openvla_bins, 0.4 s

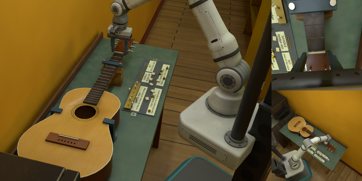R -81 -199 1601, -5 79 61, -97 -18 16, 54. Base. Camera 940, 5 -79 -61

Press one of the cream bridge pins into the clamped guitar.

133 123 104 126 151 145 42 128 128 128
